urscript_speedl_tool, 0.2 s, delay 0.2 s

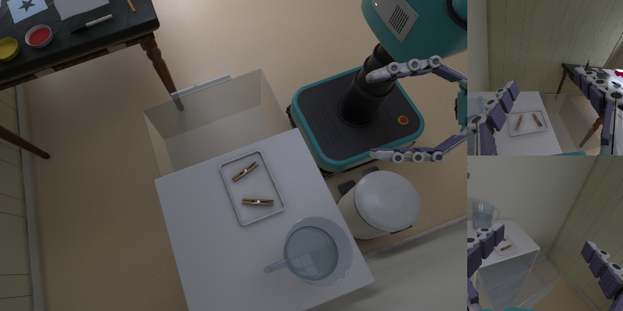R 12 347 575, -43 7 -90, -90 -15 42, 116. L 162 357 190, -100 8 -1, -5 -44 90, 91. Camera 1568, -8 93 36, 100 9 0

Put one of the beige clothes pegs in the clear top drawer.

speedl(in_tool([0.000, 0.000, 0.000, 0.00, 0.00, 0.00]), a=5) # right
rq_move(0) # right
speedl(in_tool([-0.165, -0.030, 0.164, 0.37, -0.45, -0.07]), a=5) # left
rq_move(154) # left
